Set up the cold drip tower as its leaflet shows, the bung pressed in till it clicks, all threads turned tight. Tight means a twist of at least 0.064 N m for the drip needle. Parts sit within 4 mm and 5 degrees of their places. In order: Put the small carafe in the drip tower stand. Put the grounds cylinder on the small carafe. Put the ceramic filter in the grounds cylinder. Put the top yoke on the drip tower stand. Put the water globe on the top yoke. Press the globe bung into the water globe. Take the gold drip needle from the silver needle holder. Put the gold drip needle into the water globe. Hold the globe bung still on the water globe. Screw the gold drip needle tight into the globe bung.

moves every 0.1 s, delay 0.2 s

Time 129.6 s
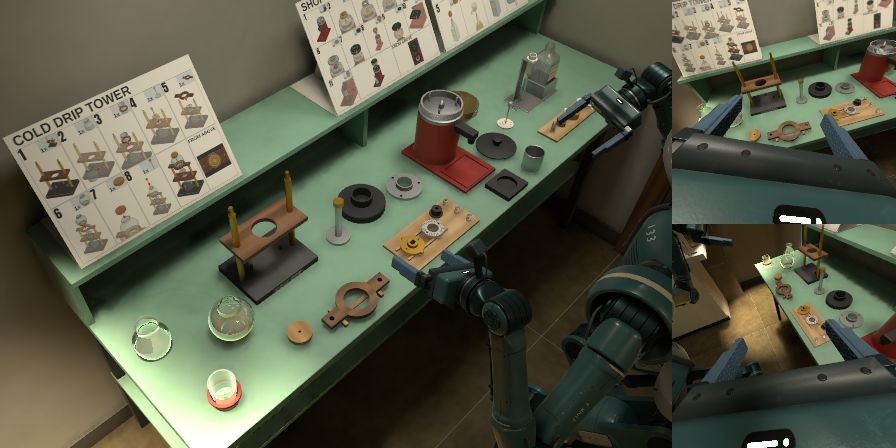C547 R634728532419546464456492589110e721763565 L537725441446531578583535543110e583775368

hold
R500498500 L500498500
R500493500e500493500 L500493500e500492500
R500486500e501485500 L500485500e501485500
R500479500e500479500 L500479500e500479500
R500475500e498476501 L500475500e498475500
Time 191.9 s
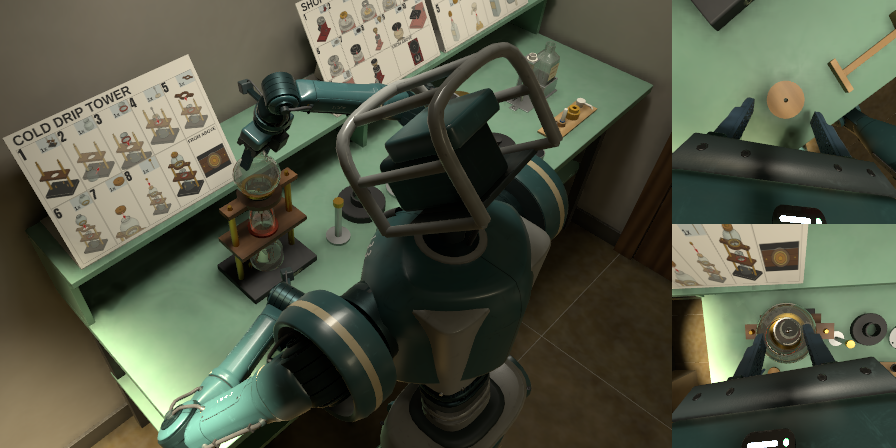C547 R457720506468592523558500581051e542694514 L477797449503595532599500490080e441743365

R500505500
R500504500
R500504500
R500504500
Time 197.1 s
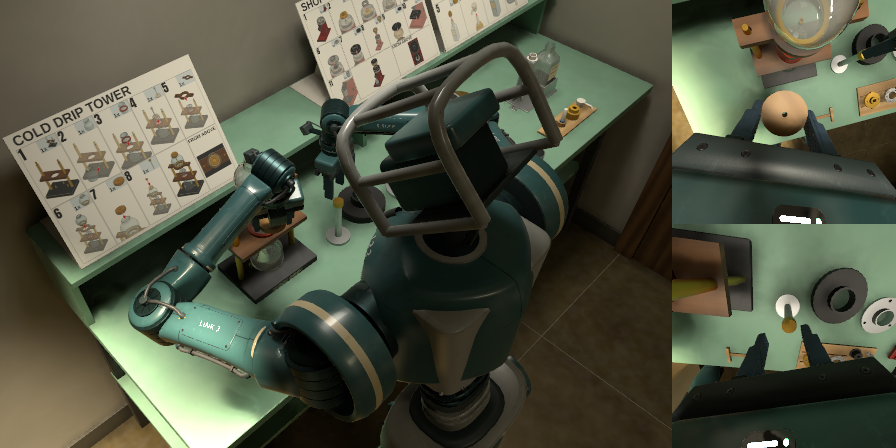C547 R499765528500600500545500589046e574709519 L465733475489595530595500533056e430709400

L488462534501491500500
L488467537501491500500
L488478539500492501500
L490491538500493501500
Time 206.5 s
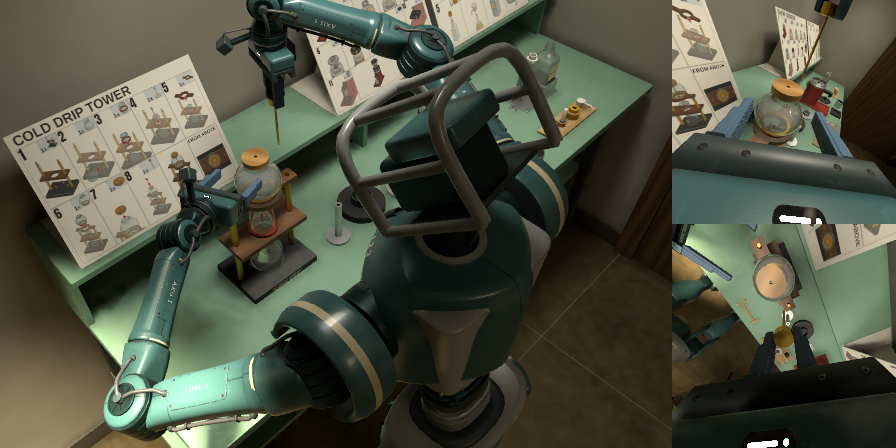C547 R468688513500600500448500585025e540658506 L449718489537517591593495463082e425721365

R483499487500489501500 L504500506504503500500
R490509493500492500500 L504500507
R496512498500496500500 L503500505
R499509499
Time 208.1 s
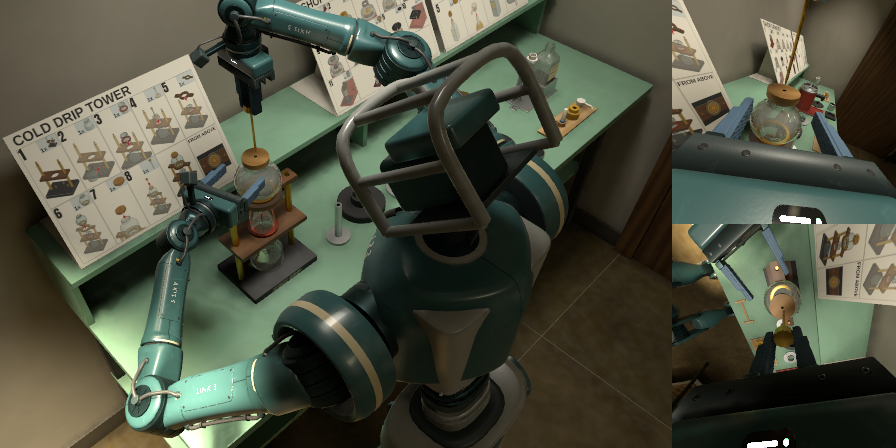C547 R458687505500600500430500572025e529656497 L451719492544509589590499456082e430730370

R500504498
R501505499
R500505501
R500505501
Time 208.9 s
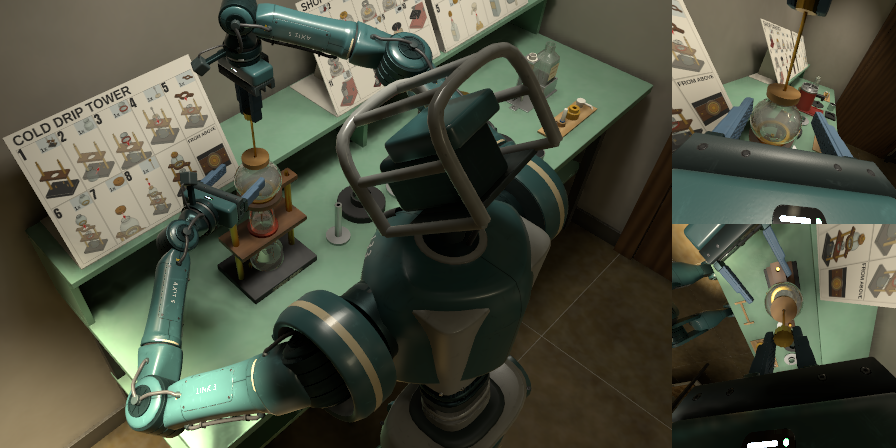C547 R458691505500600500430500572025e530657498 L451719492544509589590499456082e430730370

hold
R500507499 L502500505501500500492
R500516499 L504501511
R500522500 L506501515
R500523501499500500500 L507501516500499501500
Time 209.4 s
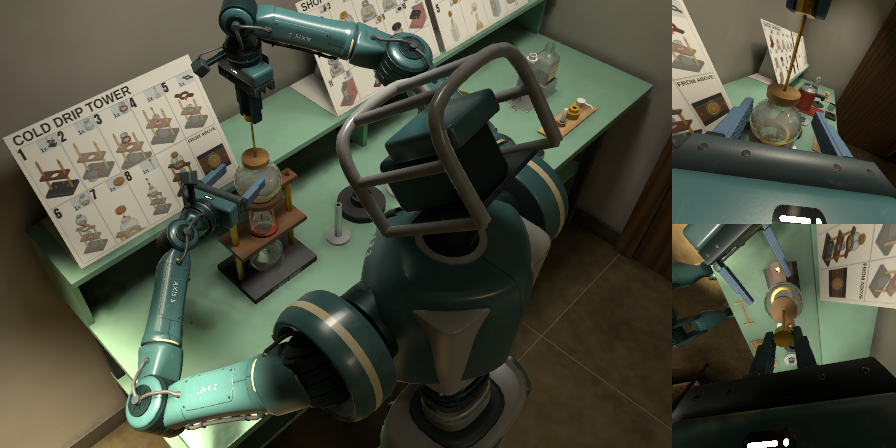C547 R458692504500600500430500572025e530658499 L451719493544509589590500456081e431730371

R500524500 L508502516
R500524499 L507502516
R501524500 L507502515
R500524500 L506501513
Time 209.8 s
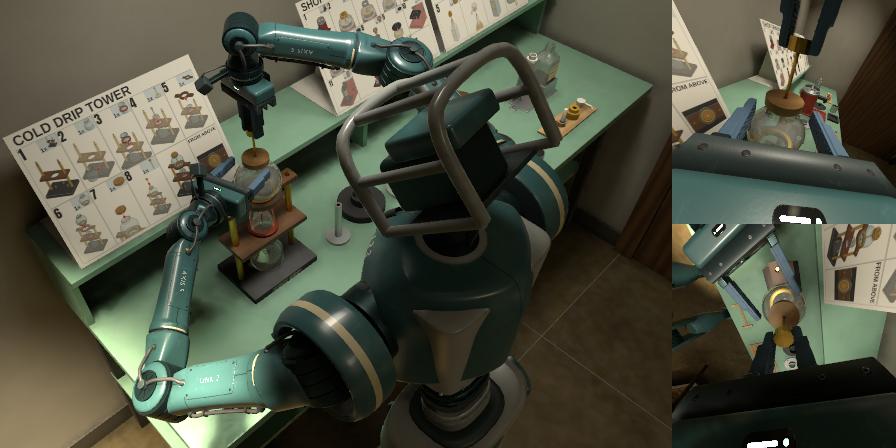C547 R458703504500600500430500572025e531663502 L454720500543509590590501457074e432730377

R500521500 L505500510
R500516500 L503500506
R500511500
R500507500 L500501501
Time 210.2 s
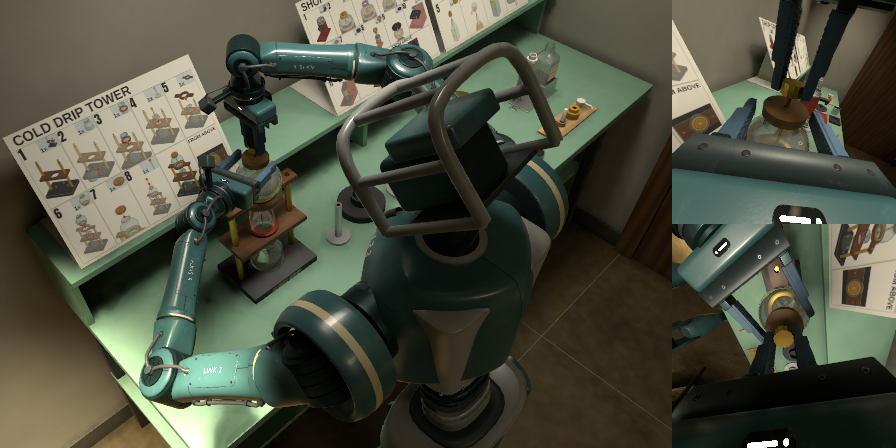C547 R458713504500600500430500572025e532667505 L457720506543509590590501457074e433730383

R500503500 L500501500
hold
L500500500
hold
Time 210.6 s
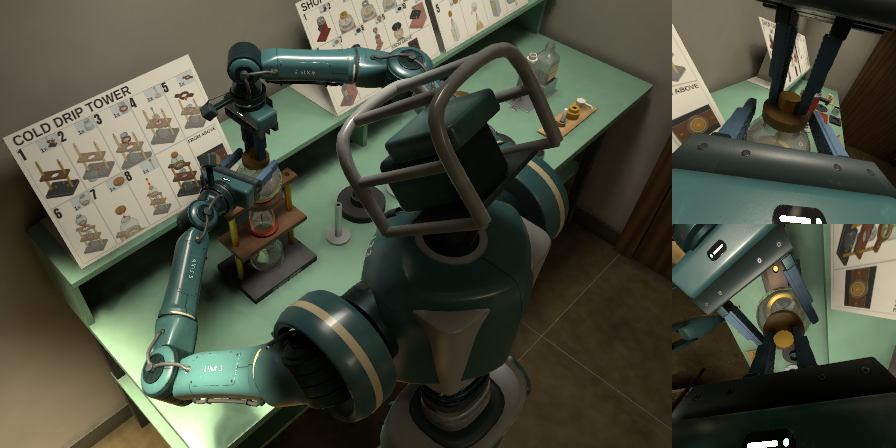C547 R458716504500600500430500572025e532669505 L457720507543509590590501457074e433730384

L500500500500500500477
hold
R500501500500503500500
R500500500500521500500
R500500500500541500500
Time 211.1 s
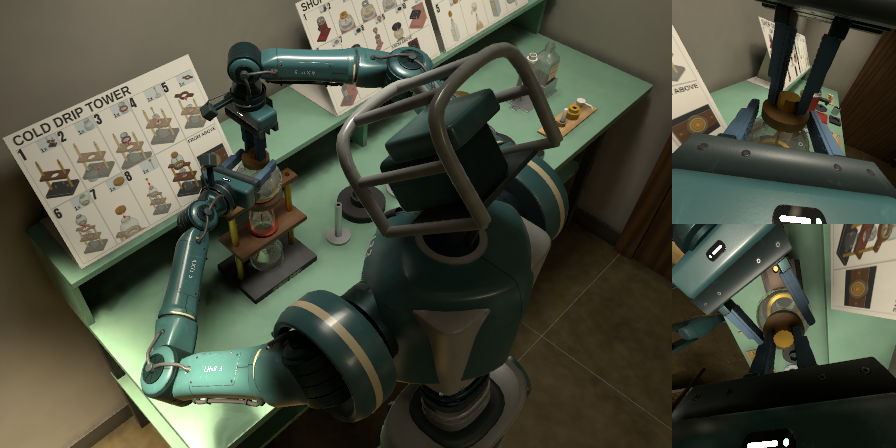C547 R458716504500600500430500572025e532669505 L457720507543509590590501457062e433730383

R500500500500549500500
R500500500500550500500e502494499
R500500501500551500500
R500500501500551500500
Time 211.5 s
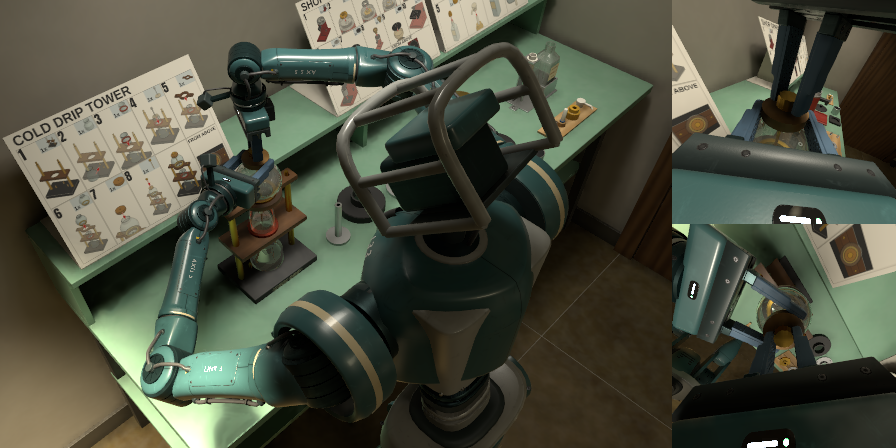C547 R458716504500600500474500597025e533668505 L457720507543509590590500457056e433730383

R500501501500551500500
R500501501500551499500
R501501502500551499500 L499500500
R501501502500551499500
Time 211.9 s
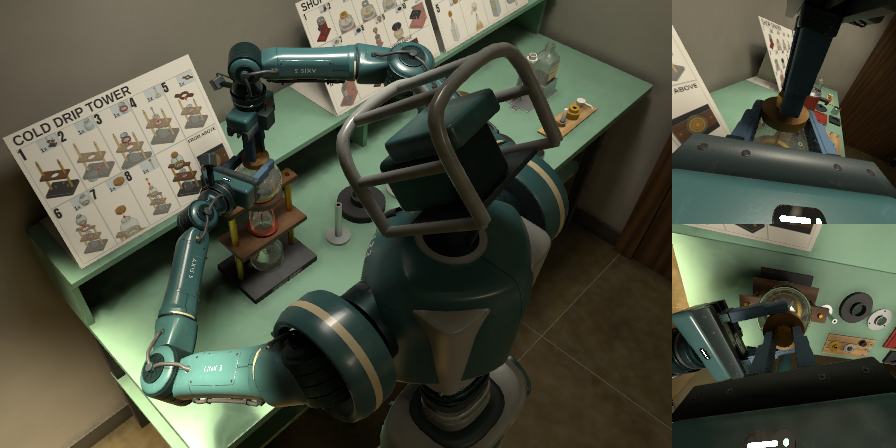C547 R458716504499600500550501587025e533666505 L457720507543509590590500457056e433730384

R501501502501552499500e501492497
R501501502501552499500
R501501502500551499500
R502501502500551499500
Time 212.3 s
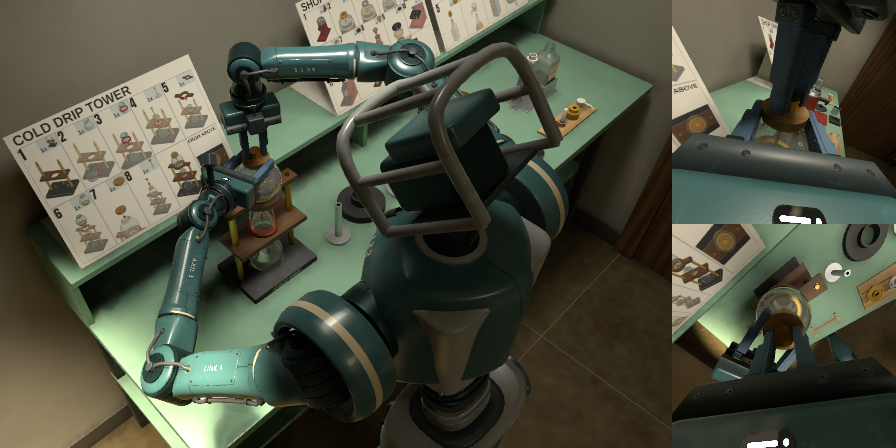C547 R458716504499600499596501527025e533664504 L457720507543509590590500457056e433730384

R502501502500551499500
R502501502500551499500
R502501502500551499500
R502501502500548498500
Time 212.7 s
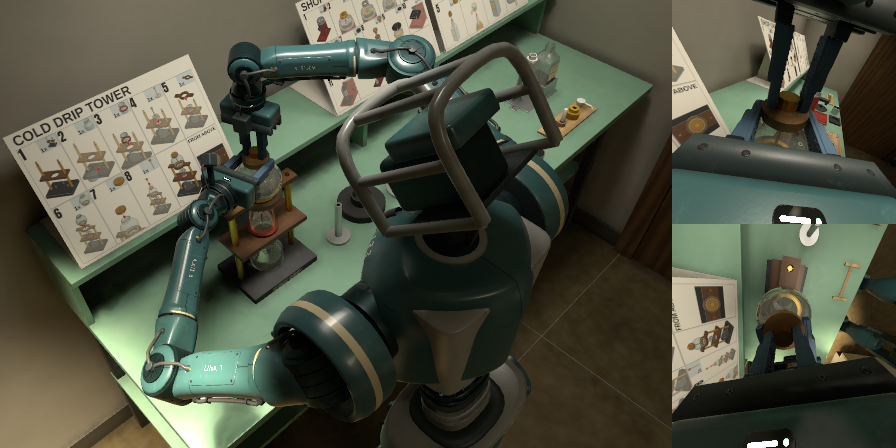C547 R457716504499600499587501452025e533661503 L457720507543509590590501456056e433730384

R503501501500530498500
hold
hold
R502501501500500499500
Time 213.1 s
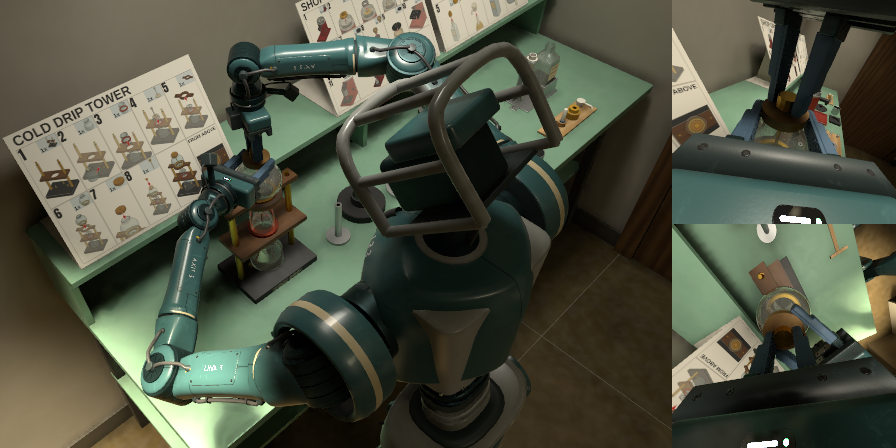C547 R457716504499600500541500409025e533659502 L457720507543509590590501456056e433730384

hold
R500500500500500500500
hold
hold
hold
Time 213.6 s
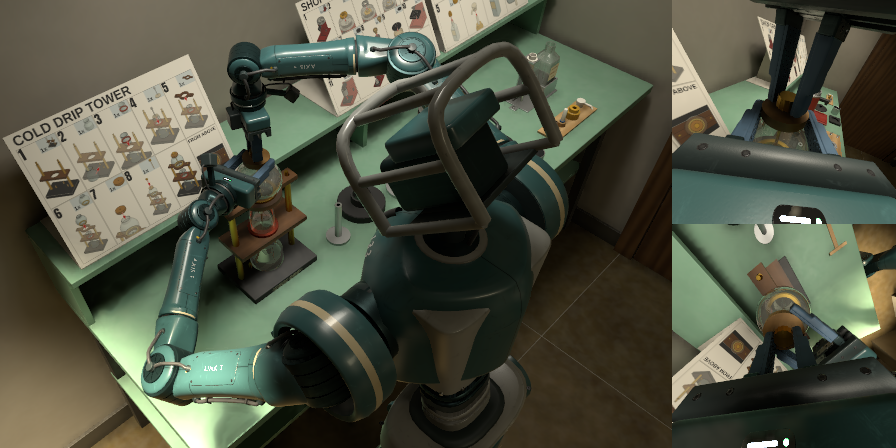C547 R457716504499600500539500408025e533659502 L457720507543509590590501456056e433730384

R500500500500500500500
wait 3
R500500500500500500510
R500500500500500500507
hold
L500500500500500500500
hold
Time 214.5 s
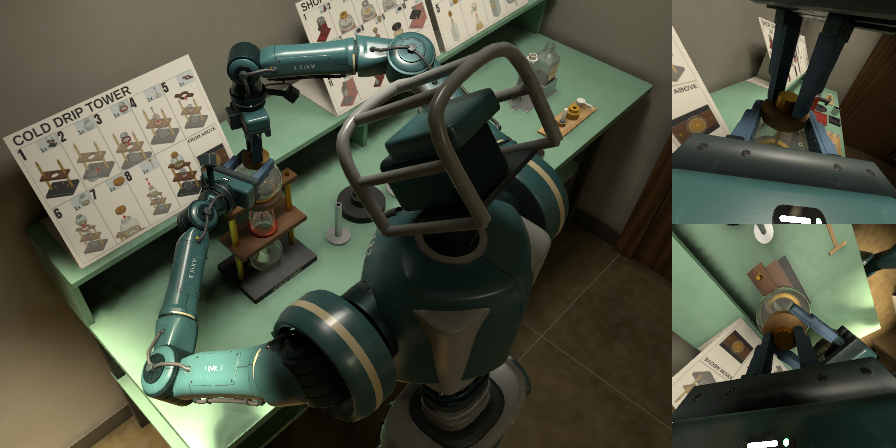C547 R457716504499600500539500408032e533659502 L457720507543509590590500457056e433730384

R501500500500484499500
R502501501500462499500
R502501501500450500500
R501500500500447500500
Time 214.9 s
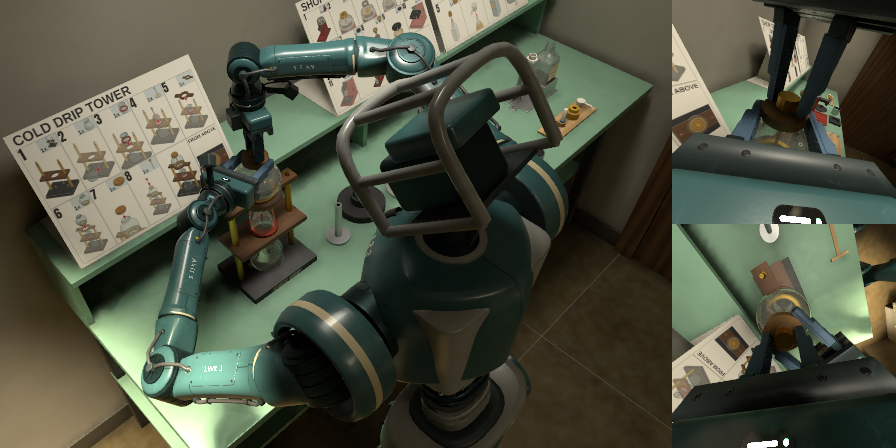C547 R458716504500600500555500416032e533660502 L457720507543509590590500457056e433730384

R500500500500447500500
R500500500500447501500
R500500500500446501500
R500500500500446500500
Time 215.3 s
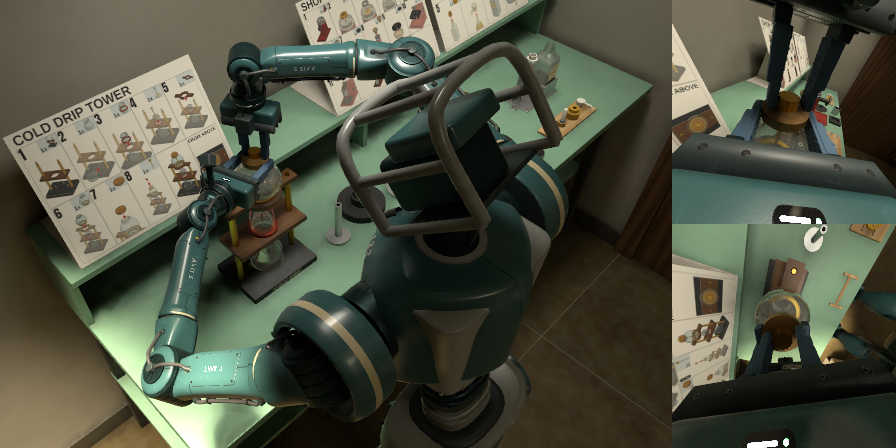C547 R458716504500600499598500481032e533663503 L457720507543509590590500457056e433730383

R500500500501446500500
R500500500500446500500
R500500500500447500500
R500500500500447501500
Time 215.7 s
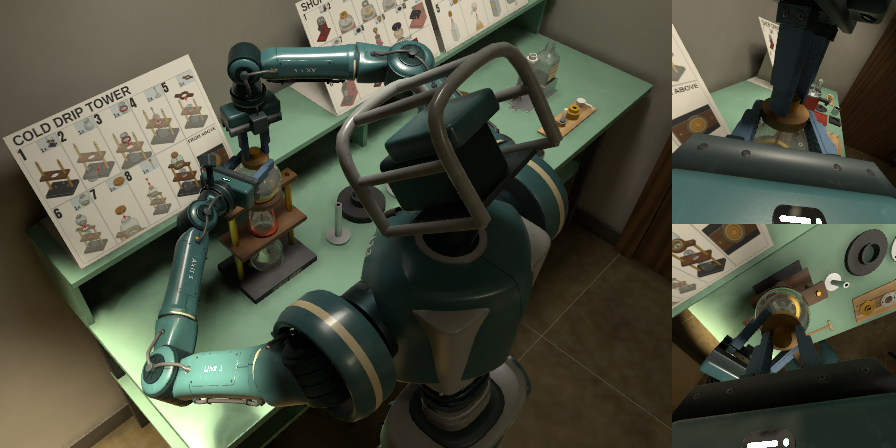C547 R458716505500600500581500559032e533665505 L457720507543509590590500457056e433730384

R500501500500446501500
R500500500500446500500e499501500
R500500500500447500500
R500500500500446500500
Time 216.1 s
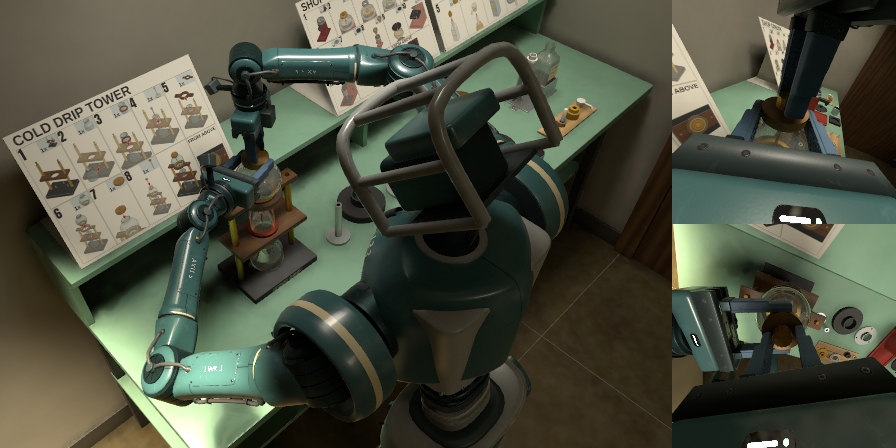C547 R458716505499600500512500599032e533667505 L457720507543509590590500457056e433730384

R500500500500446500500
R499500499500447500500
R500500500500446500500
R500500500500447500500
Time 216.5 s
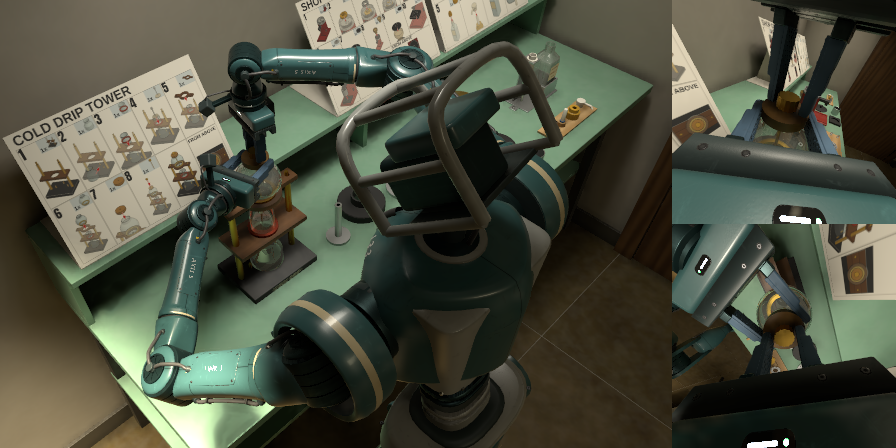C547 R458716505500600500436500577032e533669506 L457720507543509590590500457056e433730384

R500500500500447500500
R500500500500446500500
R500500500500446500500
R500500500500447500500
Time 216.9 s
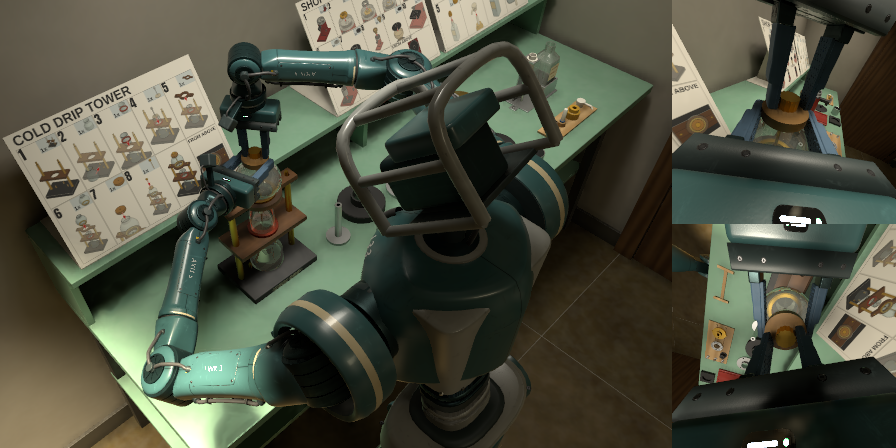C547 R458716504500600500400500506032e532670506 L457720507543509590590500457056e433730384

R500500500500446500500
R500500500500446500500
R500500500500461500500
R500500500500483500500
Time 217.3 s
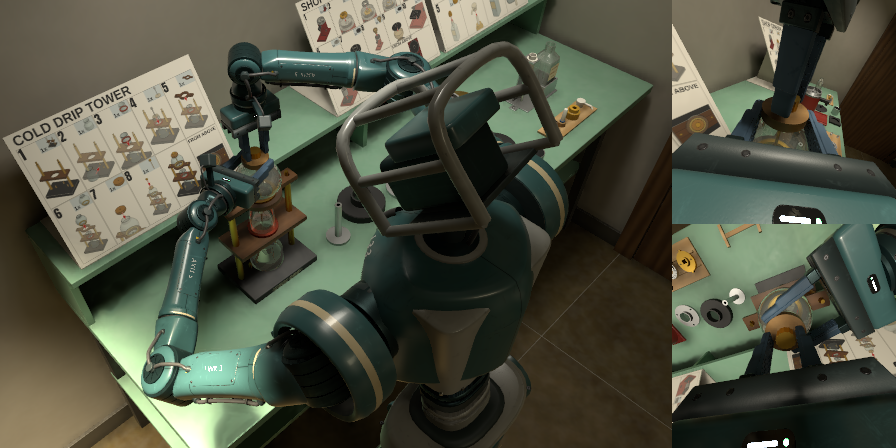C547 R458716505500600500428500431032e532672506 L457720507543509590590500457056e433730384

hold
R500500500500500500489
hold
hold
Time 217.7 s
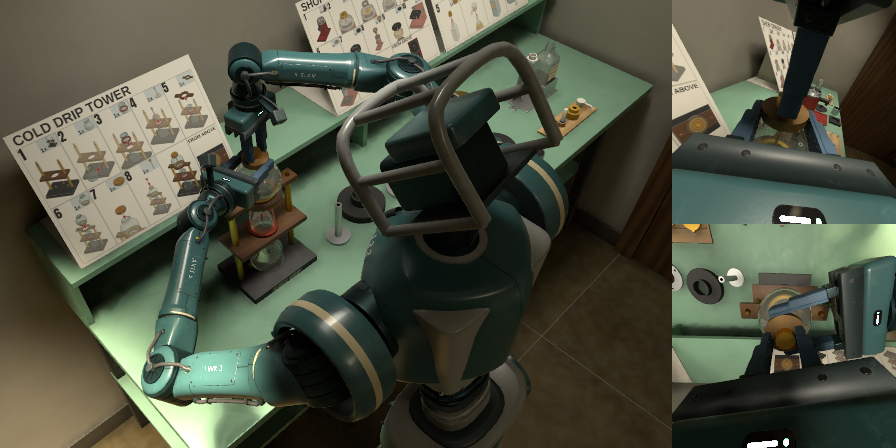C547 R458716505500600500448500415031e532672506 L457720507543509590590500457056e433730384

hold
hold
R500500501500514500500e500495499
R500500501500536500500
R501500501500550500500
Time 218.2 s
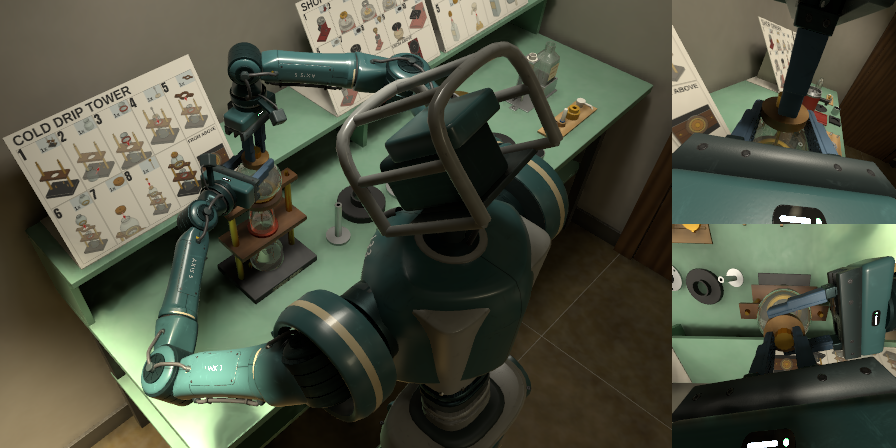C547 R458716504500600500445500416025e532672506 L457720507543509590590500457056e433730384

R501500501500554500500
R501500501500555499500
R501501501500555499500
R501501501500554499500
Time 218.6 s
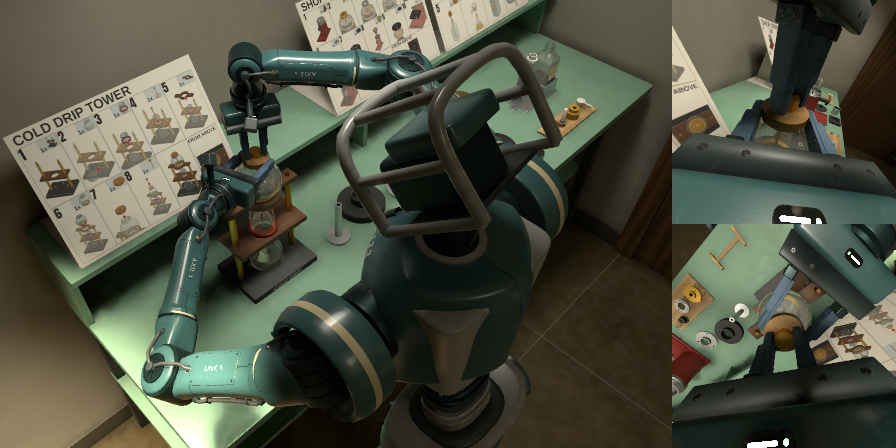C547 R458716504499600500403499474025e533671506 L457720507543509590590501457056e433730384

R501501501500554499500
R501501501500555499500
R502501501500554499500
R502501501500555499500
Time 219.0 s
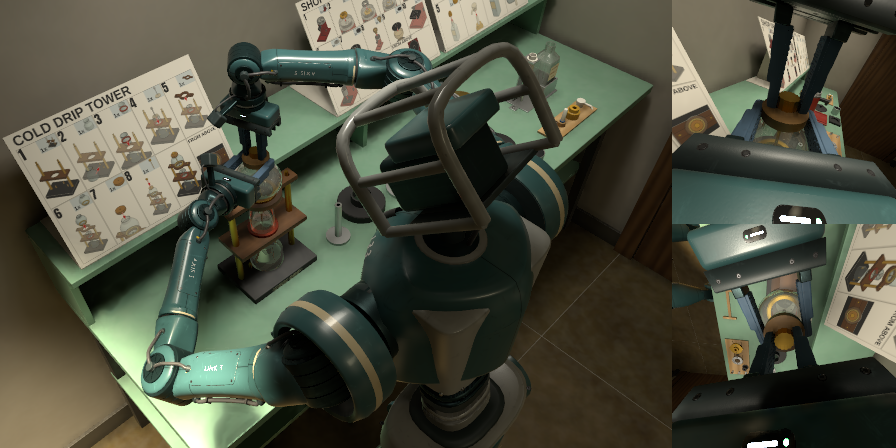C547 R457716504499600500415500553025e532670506 L457720507543509590590501457056e433730384

R502501501500555499500
R502501501500554499500
R502501500500554499500e500492498
R502501500500554499500
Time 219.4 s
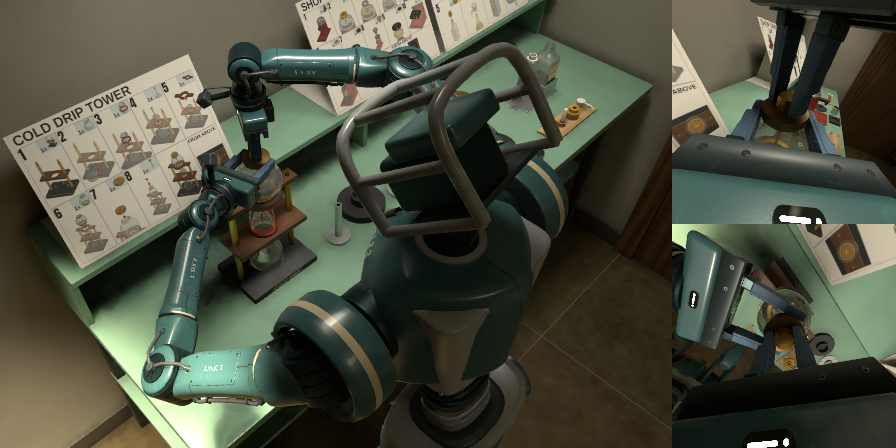C547 R457716504499600500481500598025e533669505 L457720507543509590590501456056e433730384

R502501500500554499500
R502501500499554499500
R502501499499554499500
R502501499500554499500
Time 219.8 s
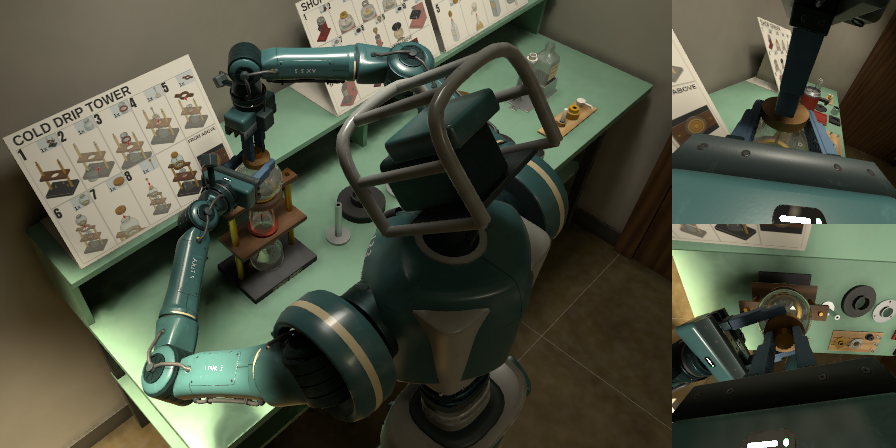C547 R457716505499600500559501581025e533666505 L457720507543509590590501456056e433730384

R501501499500554499500
R501501499499554499500
R501500499499554499500
R501500499500554499500
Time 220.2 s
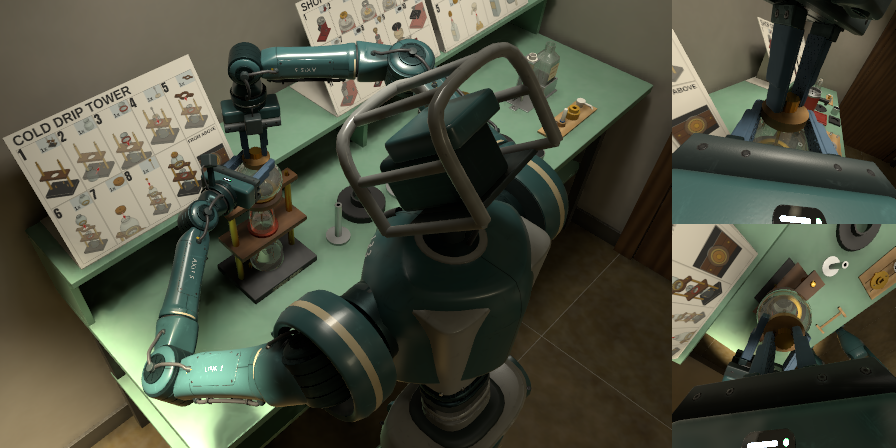C547 R458716505499600500599501512025e533664504 L457720507543508590590501456056e433730384

R501500499500554499500
R501500499500553500500
R500500499500553500500
R500500499499539500500e500493497
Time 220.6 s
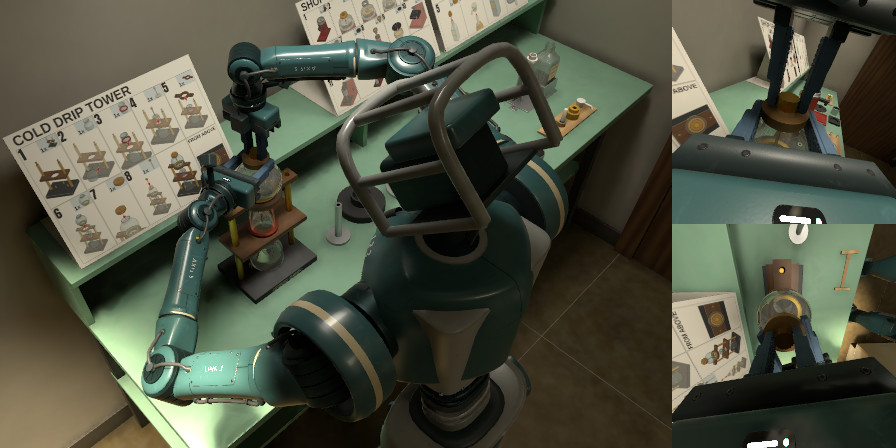C547 R458716505499600500576501436025e533662503 L457720507543509590590500456056e433730384

R500500500500518500500
hold
hold
R500500500500499499510
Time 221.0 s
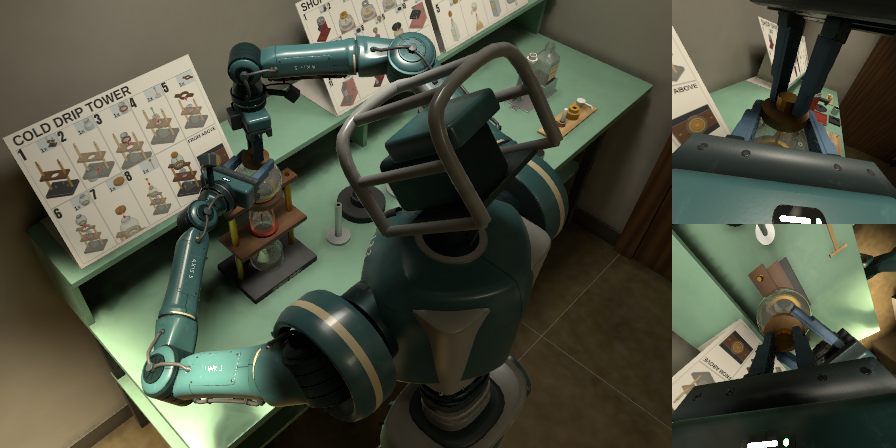C547 R458716504499600500539501408025e533660502 L457720507543509590590500456056e433730384

R501500500500499499507
R501500500500500500500
R500500500
R499500500500495500500
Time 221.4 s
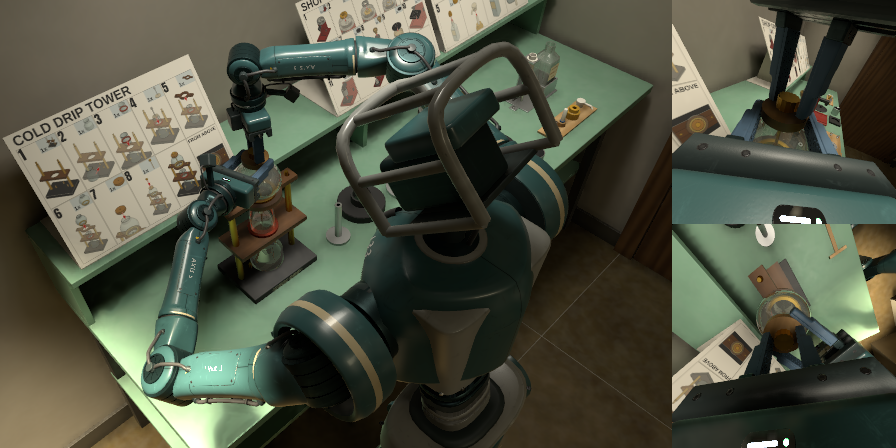C547 R458716504500600500540500408032e533660502 L457720507543509590590500457056e433730384

R499500500500475500500
R500500500500456500500
R500500500500448500500
R500500500500446500500
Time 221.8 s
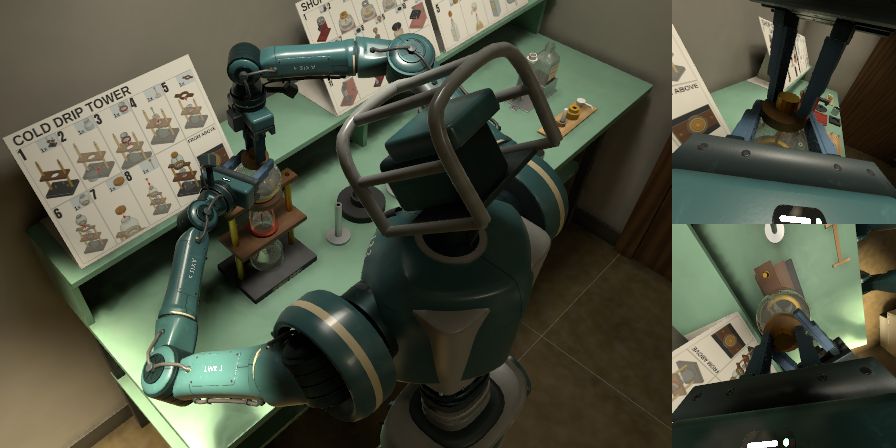C547 R458716505500600500562500421032e533660502 L457720507543509590590500457056e433730384

R500500500500446500500
R500501500500446500500
R500500500500446500500
R500500500500447500500
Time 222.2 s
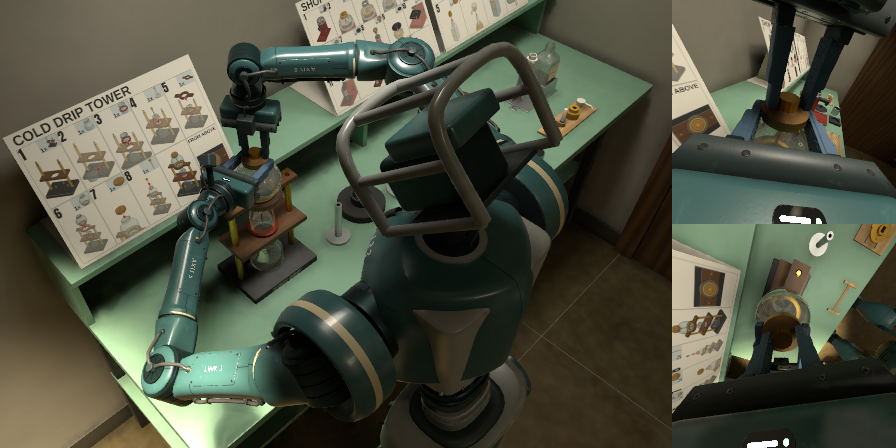C547 R458716504500600500600500492032e533663504 L457720507543509590590500457056e433730384

R500500500500447500500
R500500500500447500500
R500500500499447500500
R500500500500447500500
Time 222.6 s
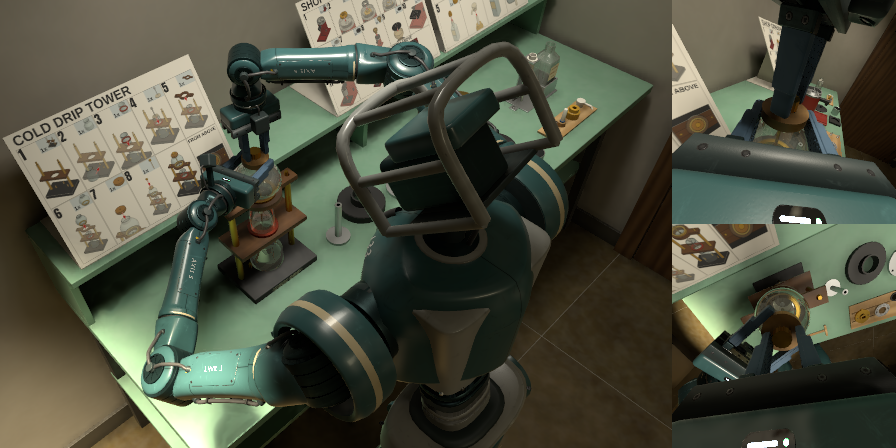C547 R458716504500600500574500567032e533666505 L457720507543509590590500457056e433730384

R500500500500446501500
R500500500500446501500e501500501
R500500500500447500500
R500500500500447500500
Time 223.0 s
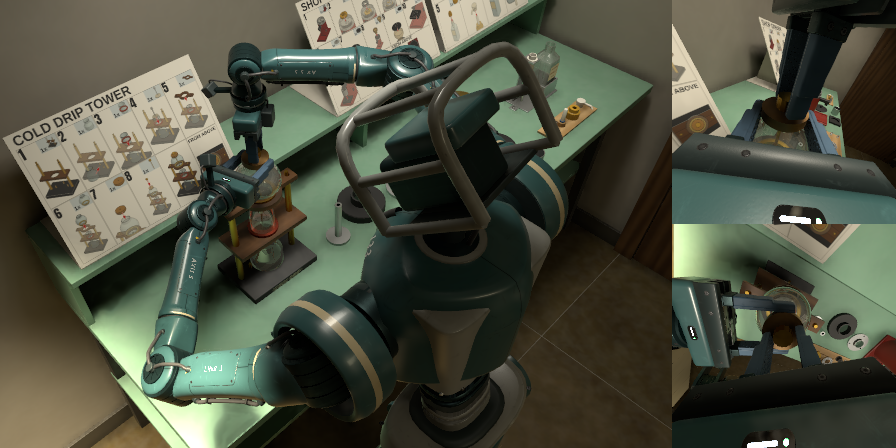C547 R458716505499600500502500600032e533668505 L457720507543509590590500457056e433730384

R500500500500446500500
R500500500500446500500
R500500500500447500500
R500500500500447500500
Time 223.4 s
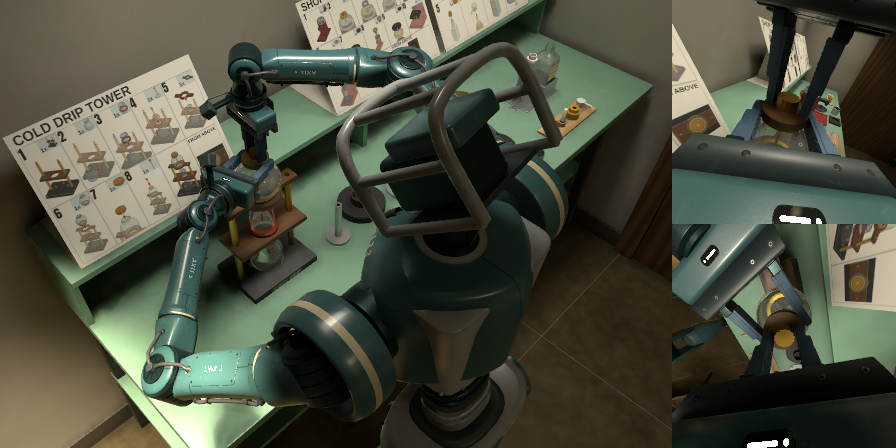C547 R458716505500600500428500570032e533669506 L457720507543509590590500457056e433730384

R500500500500447500500
R500500500500446500500
R500500500500446500500
R500500500500447500500
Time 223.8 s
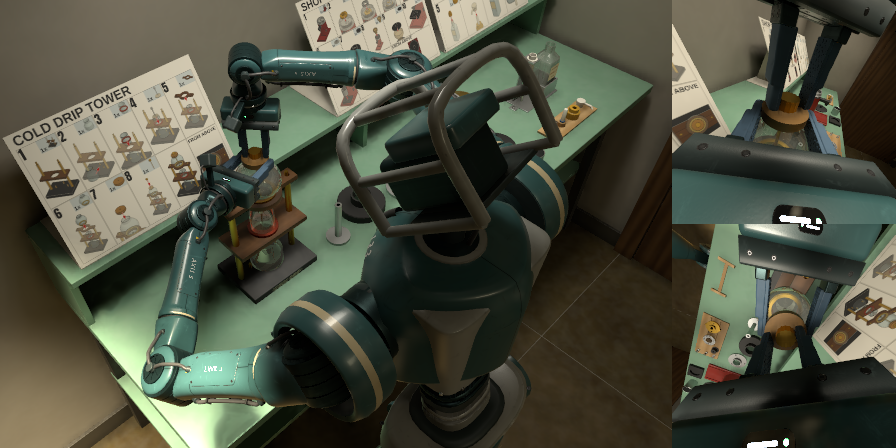C547 R458716505500600500400500496032e533671506 L457720507543509590590500457056e433730384

R500500500500447500500
R500500500500451500500
R500500499500471500500
hold
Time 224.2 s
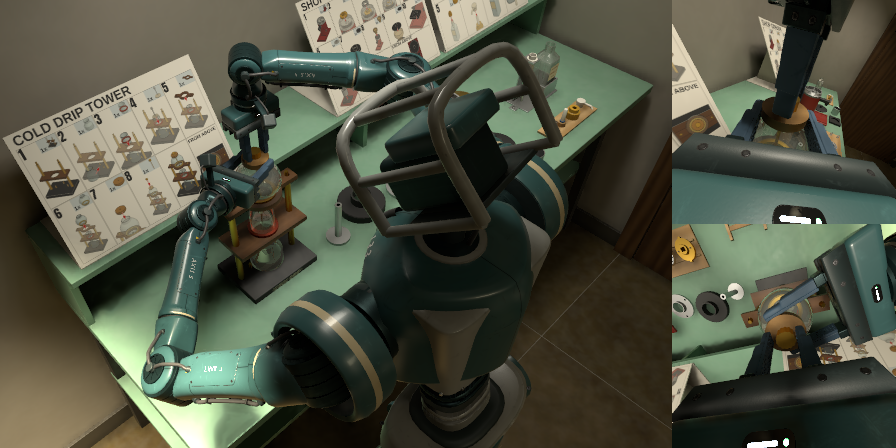C547 R458716505500600500434500425032e532672506 L457720507543509590590500457056e433730384

hold
R500500500500500500489
hold
hold
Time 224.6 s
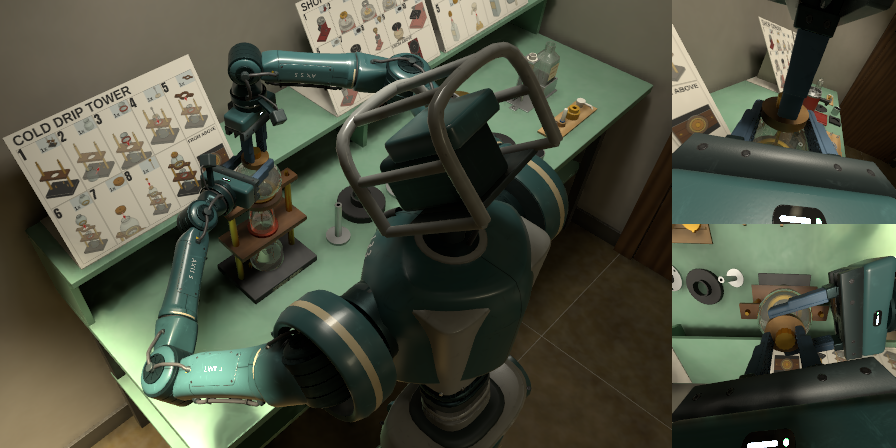C547 R458716504500600500448500415032e532673506 L457720507543509590590500457056e433730384

hold
R500500501500506500500
R500500501500525500500
R500500501500544500500e501496500
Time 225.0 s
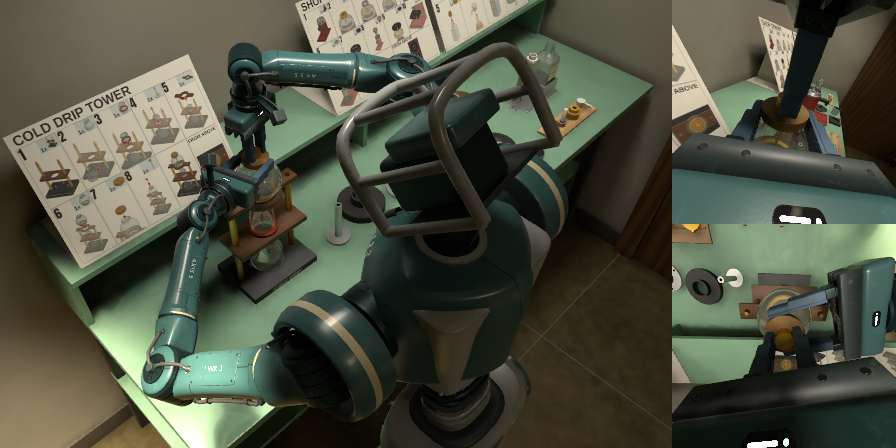C547 R458716504500600500447500415025e532673506 L457720507543509590590500457056e433730384

R501500501500553500500
R501500501500554499500
R501501502500554499500
R501501502500555499500
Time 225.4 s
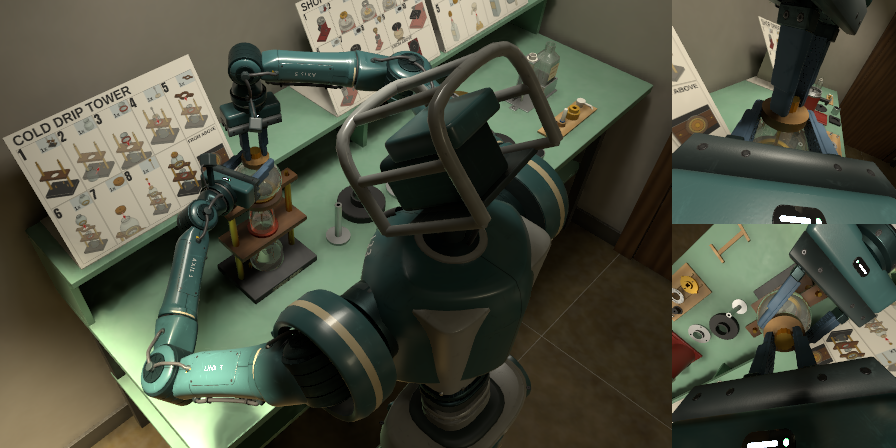C547 R458716504499600499407499465025e532671506 L457720507543509590590501457056e433730384

R501501502501555499500
R502501502501554499500e501494499
R502501501500554499500
R502501501500555499500
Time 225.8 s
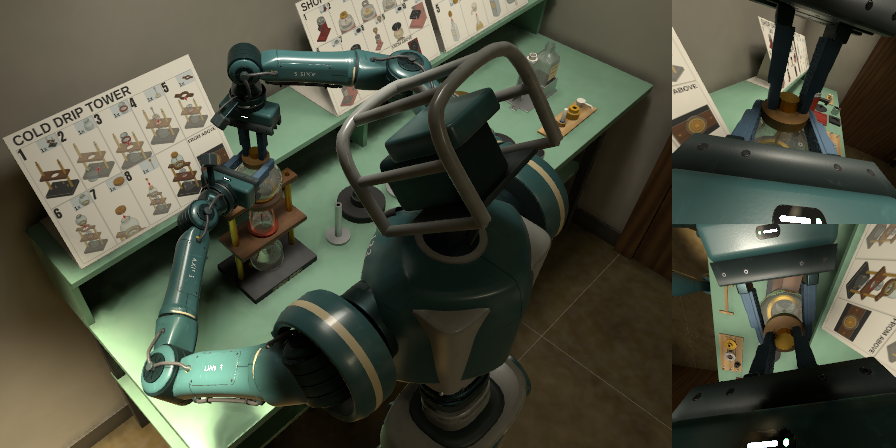C547 R457716504499600500410499544025e532671506 L457720507543509590590501457056e433730384

R502501501500555499500
R502501501500554499500
R502501501500554499500
R502501500500554499500
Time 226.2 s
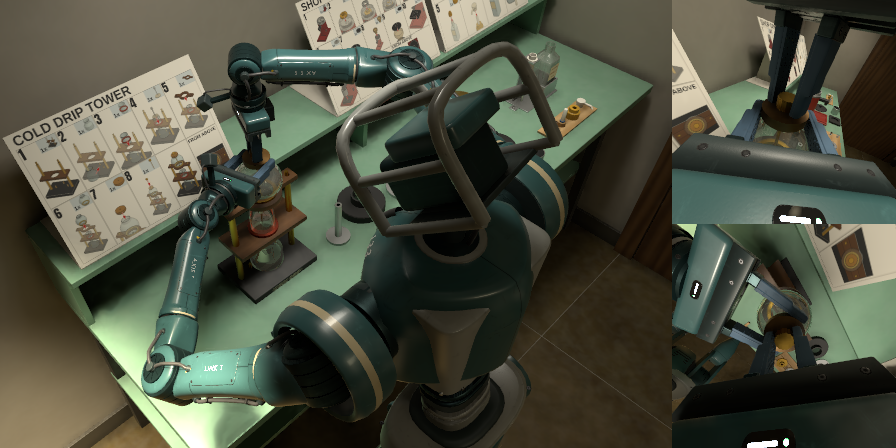C547 R457716504499600500471500596025e533669506 L457720507543509590590501456056e433730384

R502501500499555499500
R502501500499555499500e500493498
R502501499499554499500
R502501499500554499500
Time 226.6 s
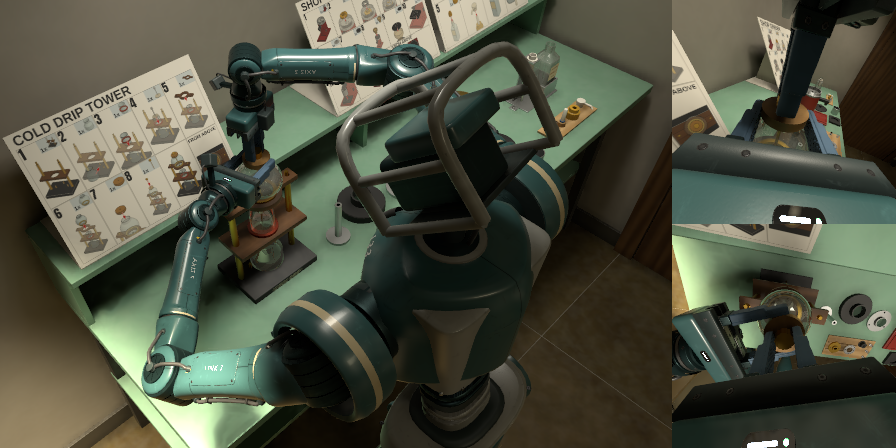C547 R457716505499600500550501586025e533667505 L457720507543509590590501456056e434730384

R502501499499554499500
R502501499499554499500
R501500499499554499500
R501500498500554499500
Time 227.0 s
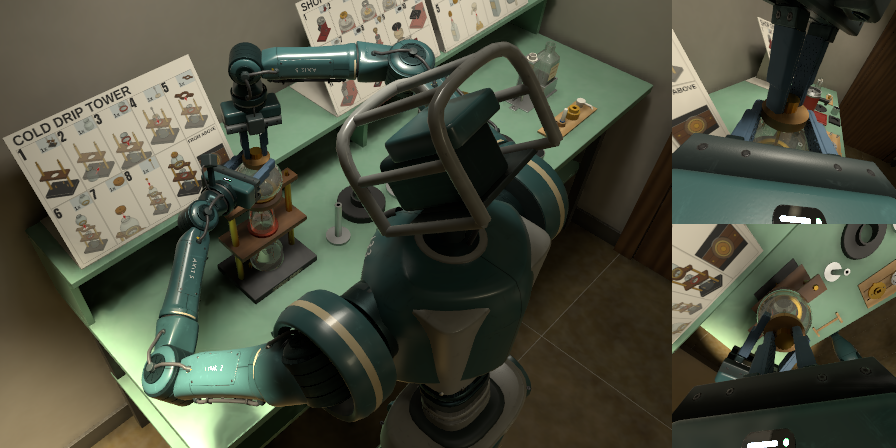C547 R458716505499600500597501522025e533665505 L457720507543509590590501456056e434730384

R501500498500554499500
R501501499499554499500
R500501499499553499500
R500500499500548499500
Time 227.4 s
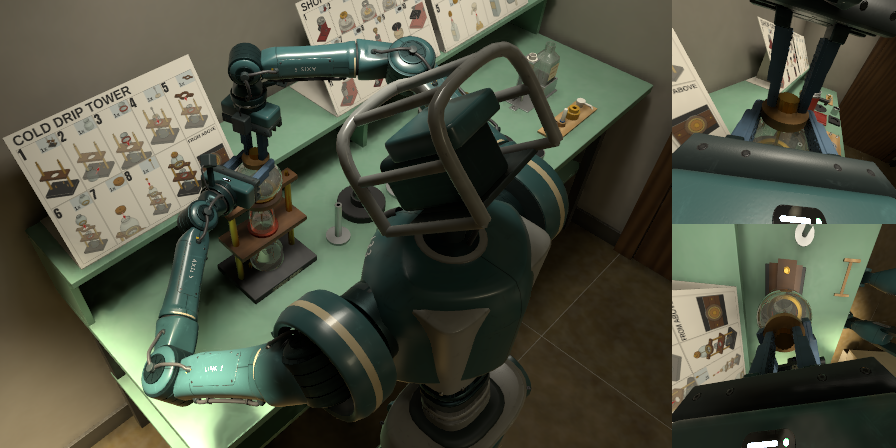C547 R458716505499600500583501444025e533662504 L457720507543509590590500456056e433730384

R500500499500528500500
R500500500500509500500
hold
hold
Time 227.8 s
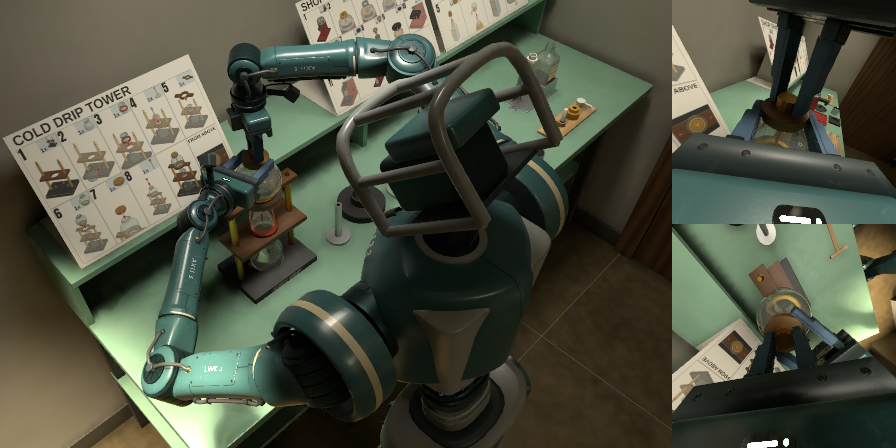C547 R458716504499600500540501409025e533661503 L457720507543509590590500457056e433730384

R500500500500500500510
R500500500500500500507
hold
R500500500
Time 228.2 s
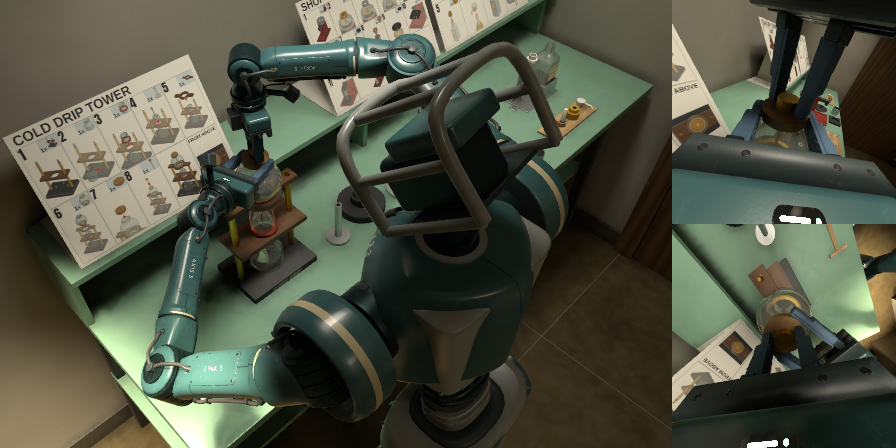C547 R458716505499600500540500408034e533661503 L457720507543509590590500457056e433730384

R500500500500495500500
R500500500500475500500
R500500500500456500500
R500500500500448500500
